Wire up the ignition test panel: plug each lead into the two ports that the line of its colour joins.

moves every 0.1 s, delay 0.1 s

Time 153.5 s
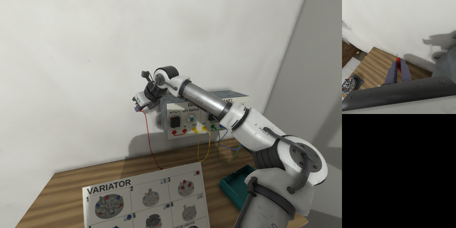C524 R459549373438560551561496579012e562553295

R503485523514509513500e509508494
R503485523513509513500
R504485524513509513500
R504485523513509513500
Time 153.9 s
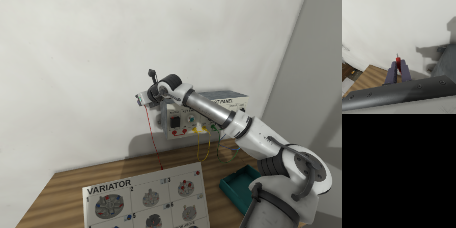C524 R460544381436540566570495571012e564555294

R505485523513509513500
R505485521512510512500
R505485519511511510500
R506486517510513508500
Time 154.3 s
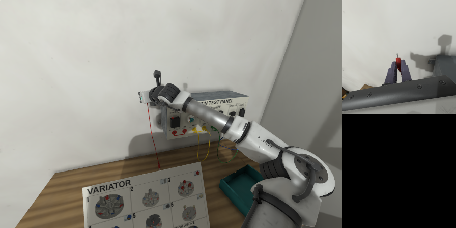C524 R461538391441517579579497561012e565557294

R507487516508515506500
R508487514506516505500
R509487511505517504500
R510488509504519502500
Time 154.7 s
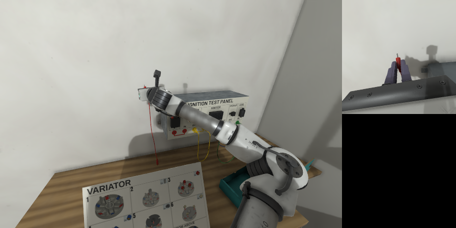C524 R464532397456502590590499544012e562562300

R511489508502520501500
R511489507501520500500
R511490506501520500500e479478508
R510490505500521500500
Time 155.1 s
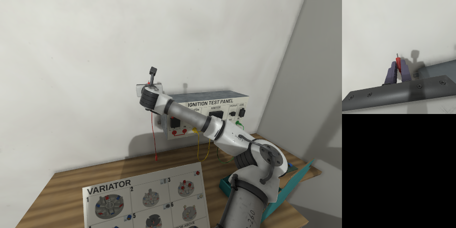C524 R468528401481498598598500519012e555559306

R510491505500521500500
R511490505500520500500
R513491505500520500500
R515490505499519501500
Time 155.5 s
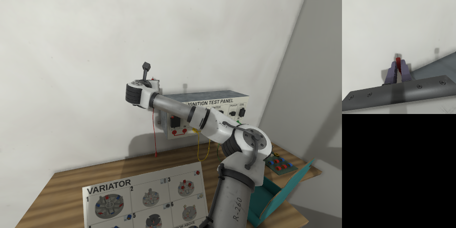C524 R472524403510498599599500490012e546550309

R517490505498518501500
R523491507497515501500
R530491509496513501500
R539492512494510503500
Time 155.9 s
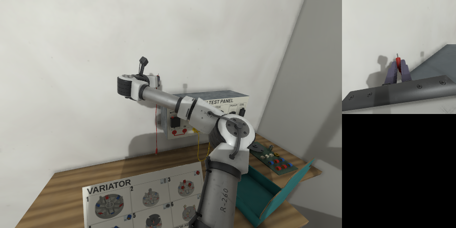C524 R481519407537501593593500463012e536544311

R545493514493507504500
R551493515492504504500e514506496
R554494515492502503500e516512498
R557496515494501503500e518512496
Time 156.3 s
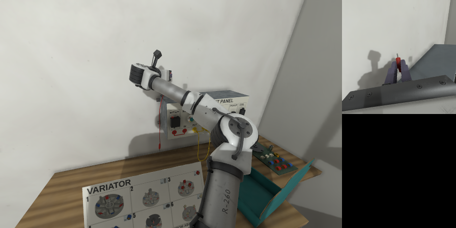C524 R500516413545513588589500455012e540546310

R557498515496501502500
R557499514497500502500
R557500513
R558501512500499500500
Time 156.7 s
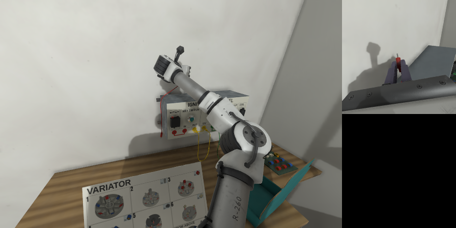C524 R520515418545519587589500454012e546548308

R558502512
R557502512
R557503512501499500500
R557503512501498499500
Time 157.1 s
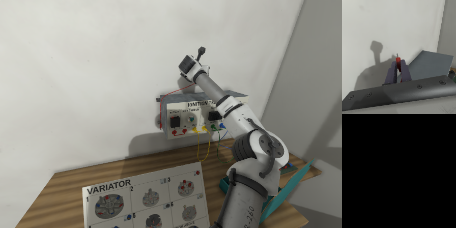C524 R547516424544520587589500455012e555553303

R558503512
R558502511
R557502511501499500500
R556503511
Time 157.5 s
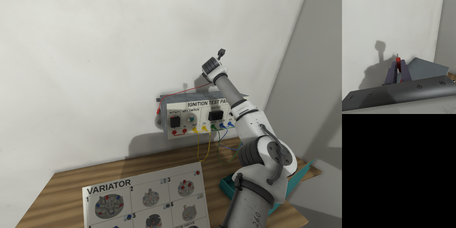C524 R568517429543519588590500456012e557555302

R554504510500498500500
R545504501499497500500
R533505489498495500500
R515508472496493501500
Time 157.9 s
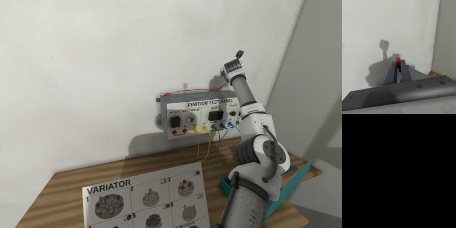C524 R591518432540519590591500459012e557556303

R501510458494491502500
R491511448492489502500
R486511444491488502500
R484512443491487502500e530510453
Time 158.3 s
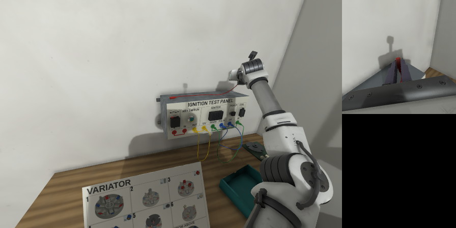C524 R592522417530526592595499469012e569561291

R484513443491487503500
R485513444491488503500
R485512449491489503500
R488509461493491502500
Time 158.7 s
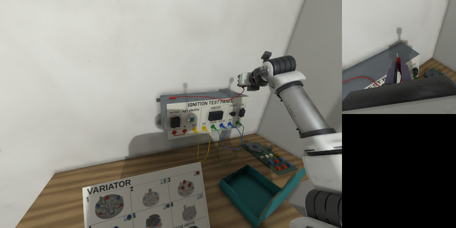C524 R586527391512538592599499488012e581567269

R492506474495494501500
R495504487
hold
R499500500
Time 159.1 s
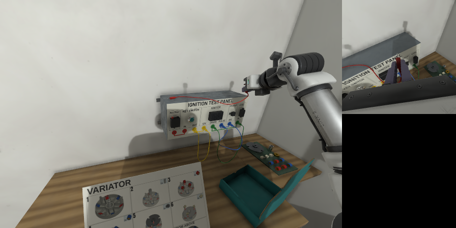C524 R584530382505543590600500495012e583568265

hold
R499500500
R493504501499499500500
R478513502496496500500
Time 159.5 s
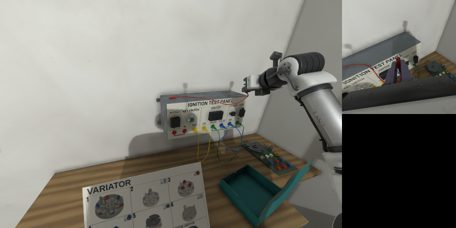C524 R583530381505544590600500495012e583568265

R457527503492493500500e499496501
R439542502488491500500e500497496
R428555497486489500500e500496497
R424566490485487499500e501499496
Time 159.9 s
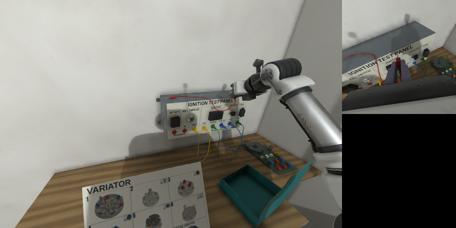C524 R568540382498552585600499503012e583567264

R426572483484487499500e502501493
R433573476485488498500e502503494
R443567471486490498500e502502493
R454557471489492498500e502502493
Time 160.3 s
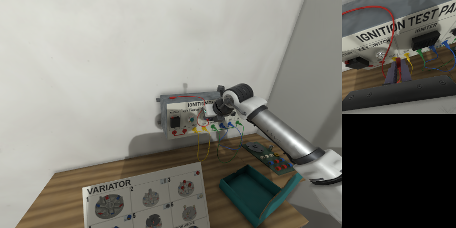C524 R535572374485571569598499522012e584568261

R467543475491494498500e501499495
R480527483494496499500e501500496
R491512492
R497504497
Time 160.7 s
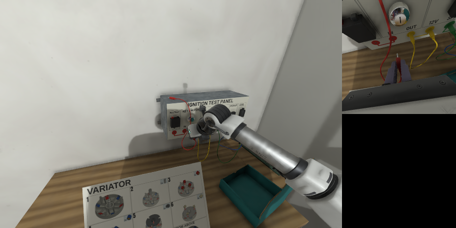C524 R524587366482578560596500529012e584568260

hold
hold
hold
hold
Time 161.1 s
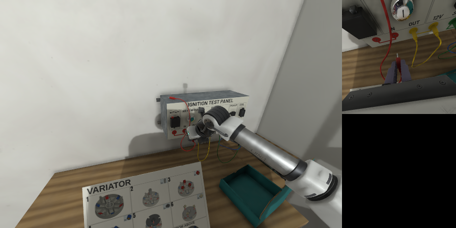C524 R523588365482578560596500529012e584568259

hold
R499500504
R498501508
R496502515
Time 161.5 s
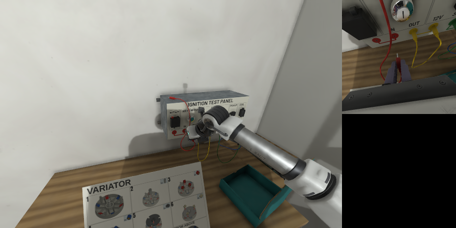C524 R522588366482578560596500529012e584568260

R495503520
R494504522
R494504521
R495503517
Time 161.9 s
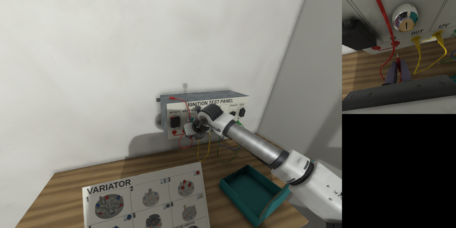C524 R520589374482578559596500529012e582567267

R497502512
R498501506
hold
hold
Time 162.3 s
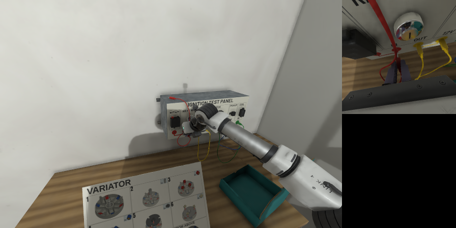C524 R519590378482578560596500529012e581567272

hold
hold
R500500501
R500500503
R499501505
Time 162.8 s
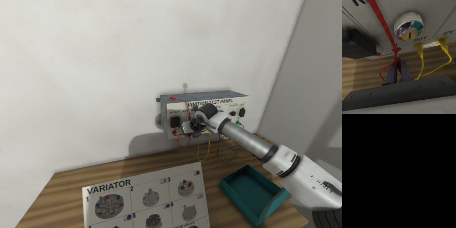C524 R519590378482578560596500529012e580567272

R498501505
R498500505
R498499506
R498500507
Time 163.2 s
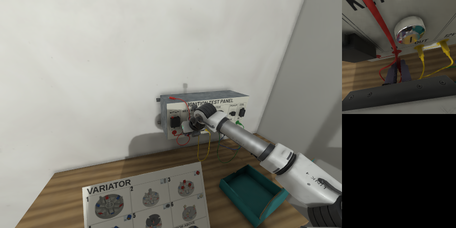C524 R518590380482578560596500529012e580567274

R498500507
R499500505501500500500
hold
hold
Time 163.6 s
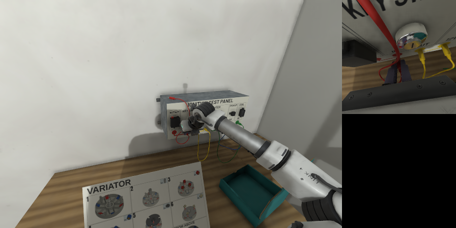C524 R518590382482578559596500529012e579567276

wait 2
R498500506
R497500509
R497500511
R497500511
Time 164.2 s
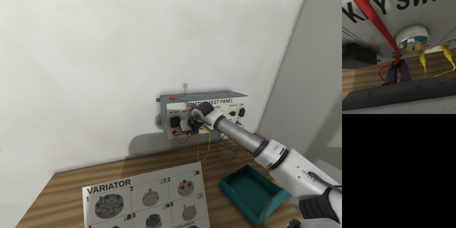C524 R517590383482579559596500529012e578567277

R497500513
R497500512
R497499511
hold
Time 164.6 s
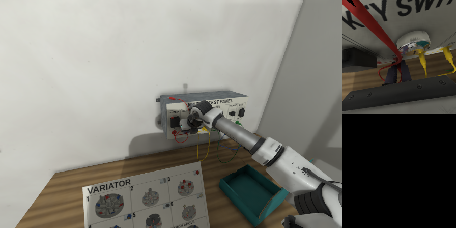C524 R517590385482580558596500529012e577566279

hold
R498499507
R499499503
R500499500
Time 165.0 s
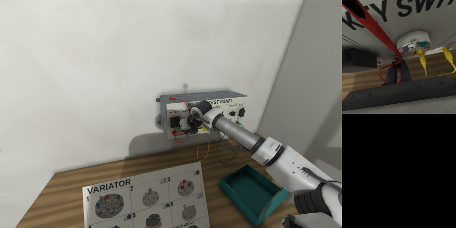C524 R517590384482579558596500529012e577566279

R501499498
R500499497
hold
hold
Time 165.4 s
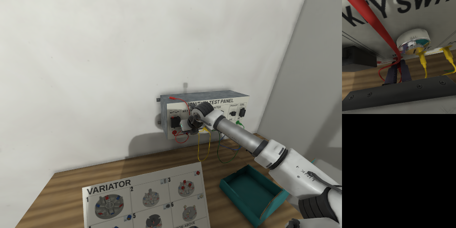C524 R517590384482578560596500529012e578567276

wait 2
R500499499
R500499501500500500513
R500499502
hold
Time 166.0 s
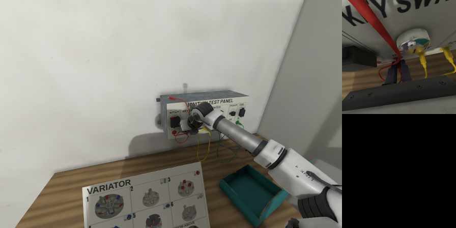C524 R517590384482578560596500529012e578567277

hold
hold
hold
R500499499
R501496495
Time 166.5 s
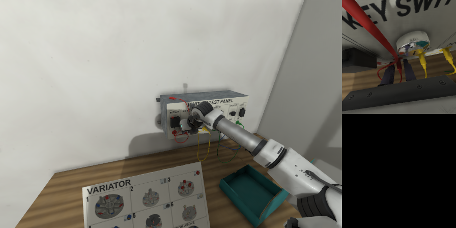C524 R517590385482578560596500529025e578567277

R503491489
R505482481
R507475473501499500500
R508471467502498501500
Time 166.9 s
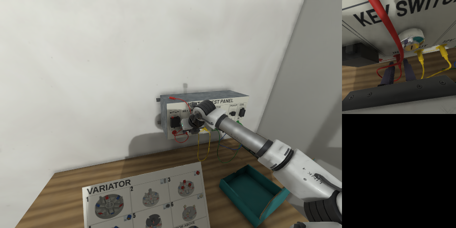C524 R518586380482578560596500529025e579565274

R508469465504498502500
R506466467505496502500
R503464472506494503505
R501461484507491503500
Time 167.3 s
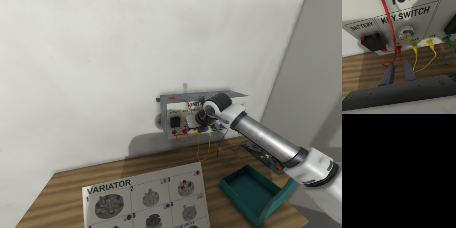C524 R522571365478573564594500533025e583565259

R499458497507488504510
R496455510506485504500
R494454517506483504514
R492453521506483504500
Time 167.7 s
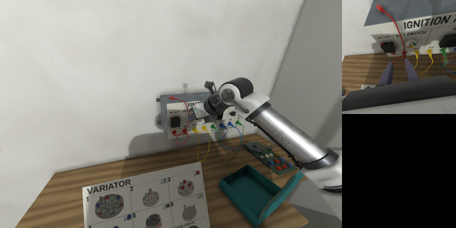C524 R521554365462565566587501549039e582566265

R491454523506483505504
R489458526506483504500
R487465529505483503500
R482474532503483502500
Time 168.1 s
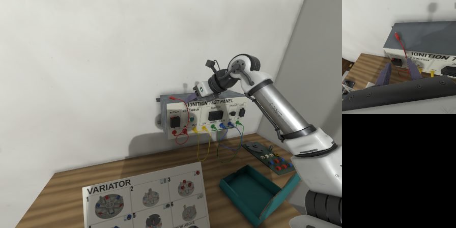C524 R517535375443558559572501569043e575563281

R478483535501484501500
R475493537500486499500
R474500536500487499500
R476510529500491499500
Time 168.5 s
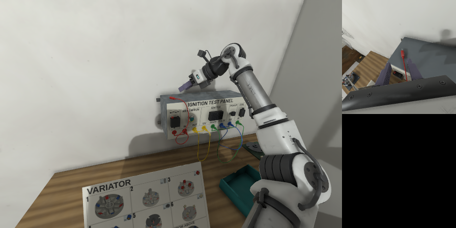C524 R508529389431557545555500583043e561557300

R480517521500495499500
R487516513500498500500
R492512507
R496507502
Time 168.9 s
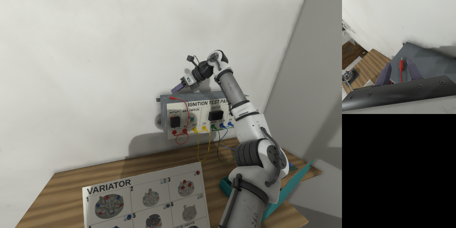C524 R501535396429557540549500587043e556559305

hold
R501500500
hold
hold
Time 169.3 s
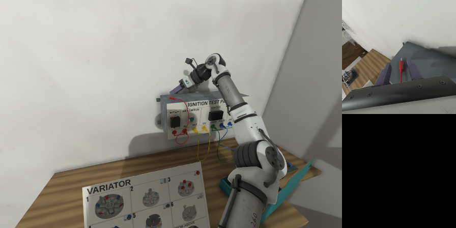C524 R500536397428557540549500587043e556560305

hold
R498504502500503500481
R496508503500506500500
R495513504500508500500
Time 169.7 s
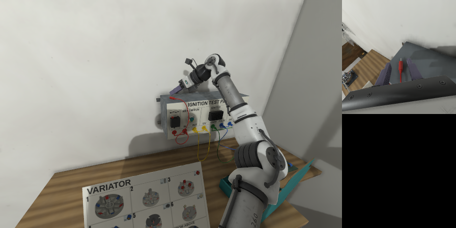C524 R499537398430557542551500586043e557560305

R496514504500508500500
R498513503500505500500
R499511501
R500508500
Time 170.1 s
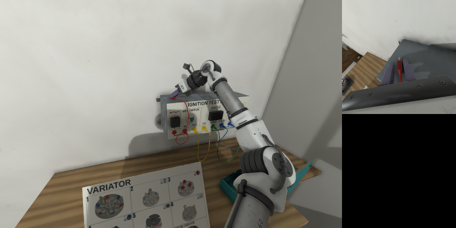C524 R498543399433557548558500581024e561564303

R500506500
hold
hold
R500502500500500499477
hold
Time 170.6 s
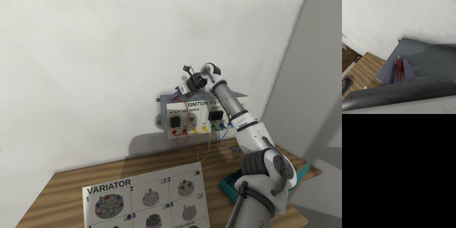C524 R498544399433557548558500581024e561565302

hold
hold
hold
hold
R501497499
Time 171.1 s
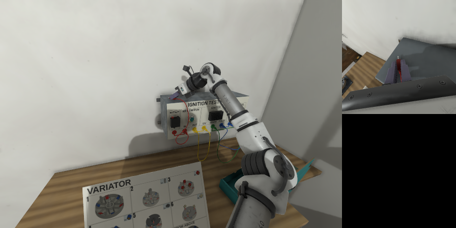C524 R498544399433557548558500581011e561565302

R502491494500501500500
R504482485501502501500
R505479477502504502500
R506483470504508504500
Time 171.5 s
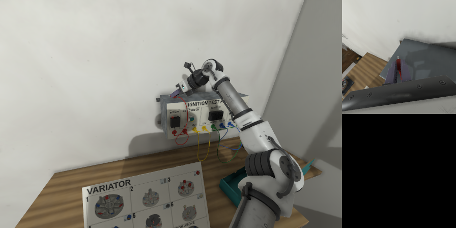C524 R499539395434556550560499580011e562563300

R506491465505512505500
R507499462506514506500
R506505461505515506500
R506515463503515504500
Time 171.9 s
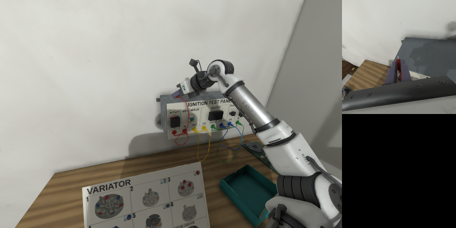C524 R502537378442546567575499566011e576566281

R505525466501515502500e519506456
R505535469498514499500e515505459
R506542472495514498500e511501462
R506547477494514497500
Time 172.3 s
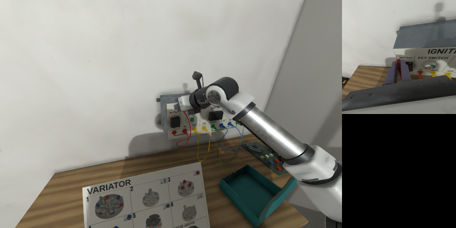C524 R504548366455546576586500551011e582568267

R506550482494513497500
R506552489495511497500
R506552496495509498500
R504548504496507499500
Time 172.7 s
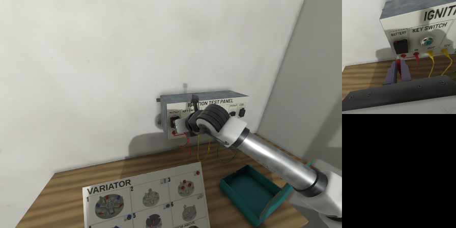C524 R506569360470553579593500536011e585568255

R503542510497505499500
R499533516498503499500
R497524520499502499500
R494517522
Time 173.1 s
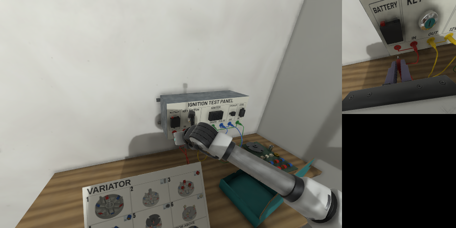C524 R506586366476557579596500529011e585572259

R494512522
R495508518
R497505512
R498502506
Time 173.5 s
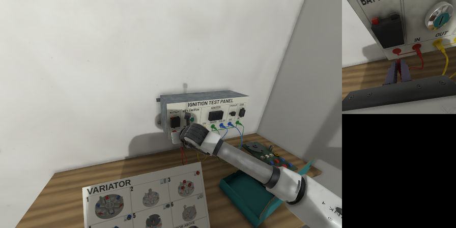C524 R505589373476557579596500529011e584573265

hold
hold
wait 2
R499500502
R498499504
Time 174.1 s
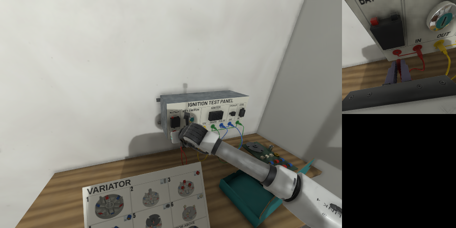C524 R504590374476557579596500529011e583573267

R497500505
R497500505
R498500506
R499500506
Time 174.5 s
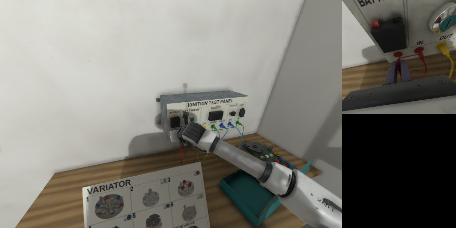C524 R503589376476557579596500529011e583573269

R498500507
R498500507
hold
hold
